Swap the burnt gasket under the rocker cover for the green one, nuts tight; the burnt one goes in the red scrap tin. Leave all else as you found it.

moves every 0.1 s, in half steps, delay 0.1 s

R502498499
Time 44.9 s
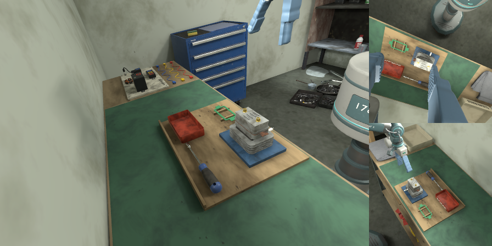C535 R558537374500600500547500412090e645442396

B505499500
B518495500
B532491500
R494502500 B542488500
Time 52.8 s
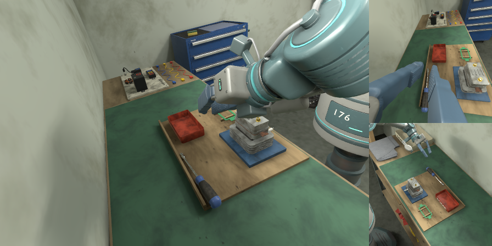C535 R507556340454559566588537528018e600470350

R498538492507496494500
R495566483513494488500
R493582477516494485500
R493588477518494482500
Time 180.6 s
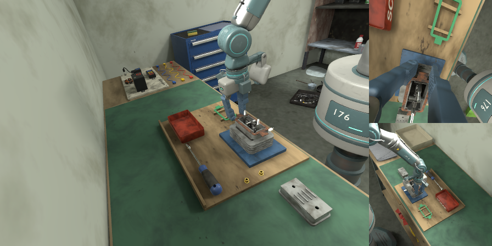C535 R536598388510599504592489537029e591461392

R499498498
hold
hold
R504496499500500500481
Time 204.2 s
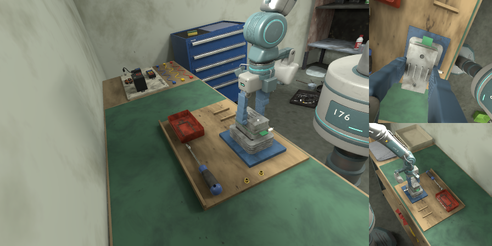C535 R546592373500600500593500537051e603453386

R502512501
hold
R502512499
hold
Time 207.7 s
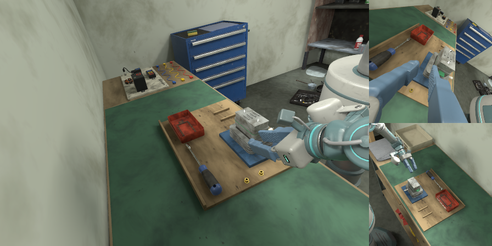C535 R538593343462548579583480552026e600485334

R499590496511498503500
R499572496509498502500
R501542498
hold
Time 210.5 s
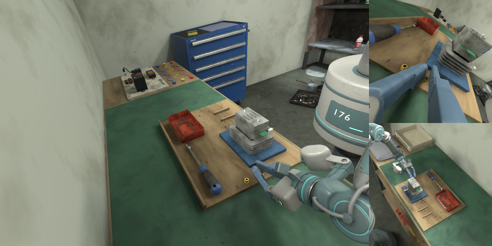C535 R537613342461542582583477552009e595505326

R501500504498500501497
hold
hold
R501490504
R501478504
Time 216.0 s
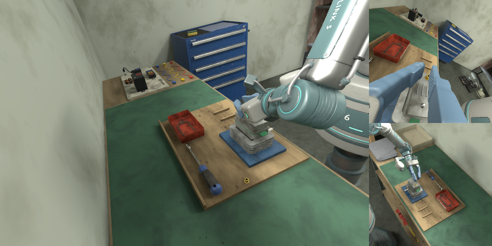C535 R534576374479544588592478533023e594473353

R477498402500484500500
R478506404500484500500
R479522410500484500500
R482540418501486502500
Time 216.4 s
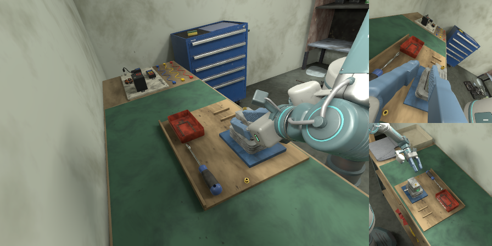C535 R529578350468544584587477545026e597481341

R485564436501488502500
R489582455500490500500
R494592475
R495594485498496501500
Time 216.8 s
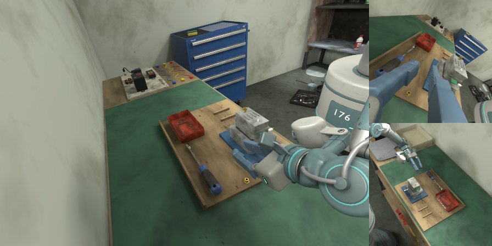C535 R527594339463543582584477550026e594496332

R497582490498496501500
R500564492
R501534498
R501510502
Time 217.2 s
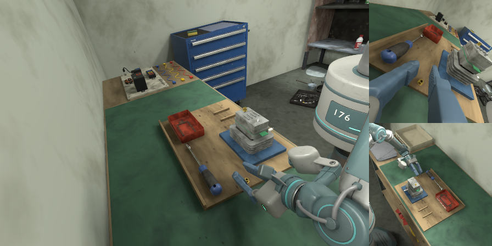C535 R526609336461543582583477551026e592507328

hold
hold
R497504503500494500486
R493512504500490500500
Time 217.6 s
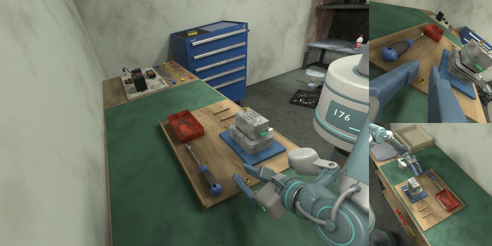C535 R526609336460543581582478553025e592507328

R497516503500492500500
R499514502
R501510502
R501506504
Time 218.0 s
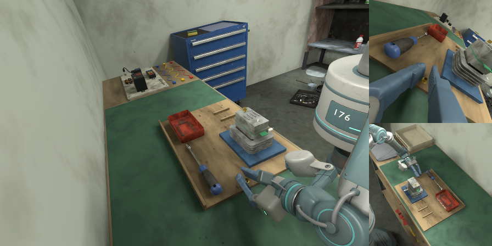C535 R525612337457543580580477555012e592509327

R501502504
R501500504
R501500504500500500495
hold
hold
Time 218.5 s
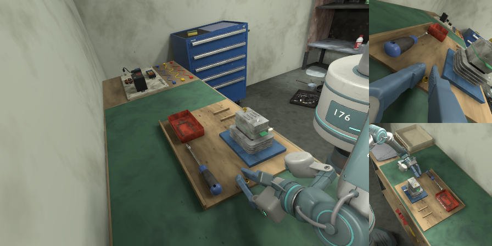C535 R525613337457543579580478556009e591509327

hold
R501500504500500500497
R501500504500500500497
hold
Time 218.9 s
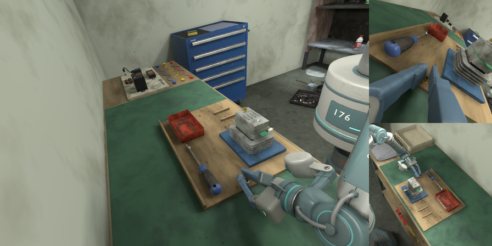C535 R525613337457543580580478556009e591509327

hold
R501490504
R501478504
R502456506
R504438507
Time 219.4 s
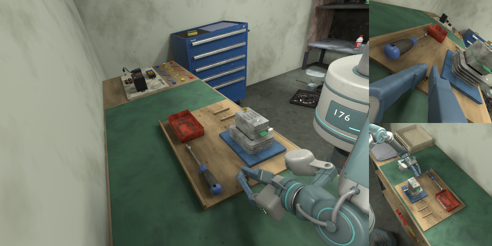C535 R525609337457543580580477556009e592506328

R505418511
R506406515500498500500
R512404528500496500500
R519412542500494500500
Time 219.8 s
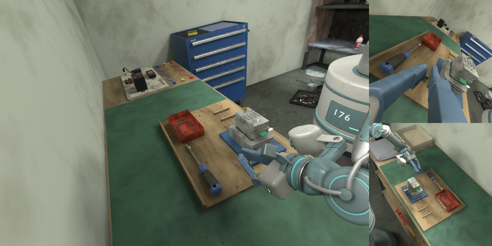C535 R527590340455543578579478557009e597489334

R527432561500492500500
R535452575500490500500
R538472585500488500500
R538484587500488500500
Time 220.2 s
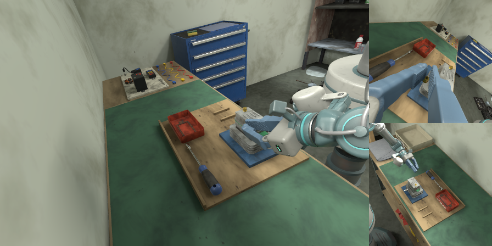C535 R532580353450543575575478563009e601476341

R535490575500490500500
R528492558502492499500
R516494533
hold
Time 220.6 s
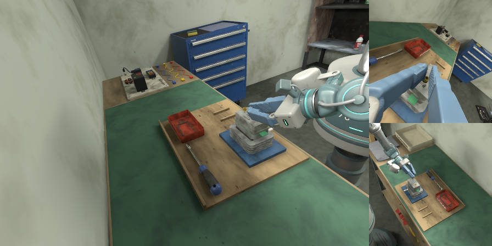C535 R538578368444543571570478568009e605466350

hold
R502498501
hold
R509506502
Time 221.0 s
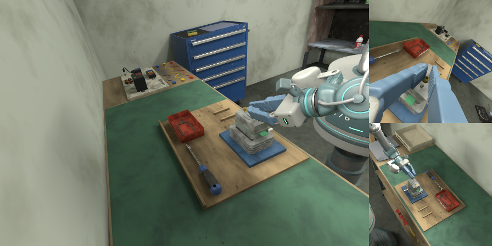C535 R539578368445543571570477568009e605466350

R512514498
R510514499
R504512501
R502508501
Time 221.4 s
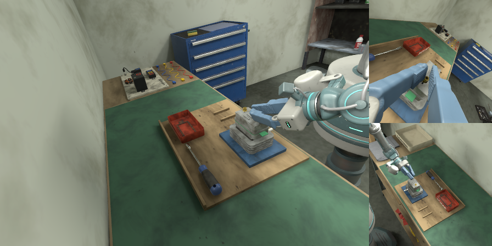C535 R540581367445543572570477568009e604468348

R501506502
R501504502
R501504504498504501500
R504504505498514501500
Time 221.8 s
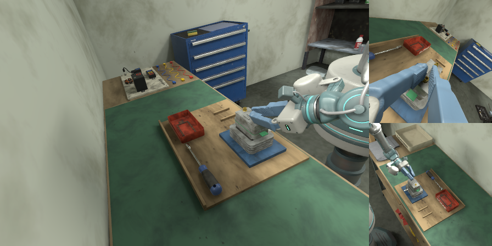C535 R540583367445543572571478567008e604469347

R506504507500528500500
R508504506500542500500
R511504507500550500500
R510504505501546502500
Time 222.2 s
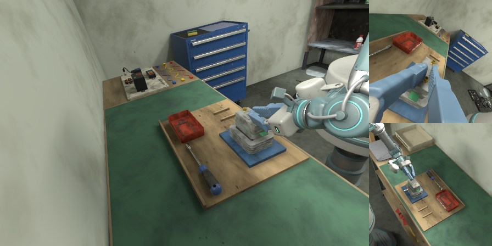C535 R541583368463543583584478549008e600472346

R510504505501538502500
R506504505498522501500
hold
R503504503
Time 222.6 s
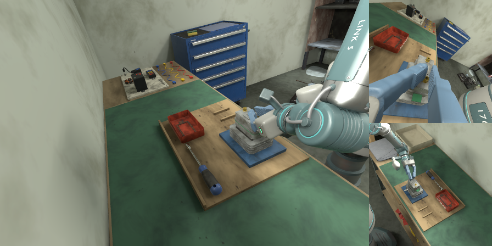C535 R542583368483543589593478528008e595478346

R503504503500500500500
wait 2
R503500503
R503494503
hold
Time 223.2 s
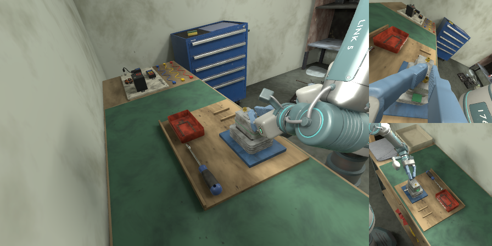C535 R542583368483543589593477528008e595478346

hold
hold
R503496503500500500505
R503498503
hold
